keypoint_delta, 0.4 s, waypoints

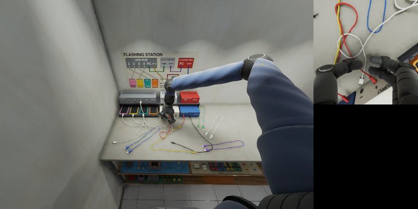R 91 717 622, -1 100 0, -70 -1 72, 14, tips 0 -19 158, 15 18 160, -15 18 160. Base. Camera 759, 0 65 76, 100 0 0

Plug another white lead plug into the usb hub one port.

R503516503505501498495501500t500500500i500500500m500500500 B500500500
